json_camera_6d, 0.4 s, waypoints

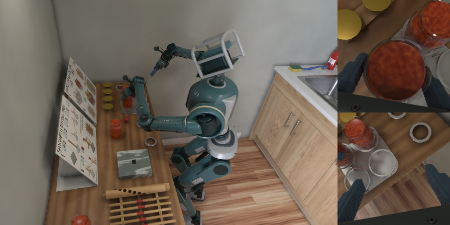R -101 -283 1704, -60 56 57, 21 -58 79, 88. L -273 -105 1653, -45 38 81, 72 -38 58, 75. Base. Camera 1082, 10 -78 -62
{"right": {"position": [-0.101, -0.283, 1.704], "rotation": [-0.773, -0.593, -0.226, 0.212, -0.577, 0.789], "gripper": 0.088}, "left": {"position": [-0.273, -0.105, 1.653], "rotation": [-0.525, -0.845, 0.103, 0.723, -0.378, 0.578], "gripper": 0.075}, "base": [0.000, 0.000, 0.000]}

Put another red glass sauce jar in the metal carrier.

{"right": {"position": [-0.101, -0.284, 1.704], "rotation": [-0.773, -0.593, -0.227, 0.212, -0.577, 0.788], "gripper": 0.088}, "left": {"position": [-0.274, -0.083, 1.669], "rotation": [-0.530, -0.841, 0.111, 0.722, -0.379, 0.579], "gripper": 0.063}, "base": [0.000, 0.000, 0.000]}
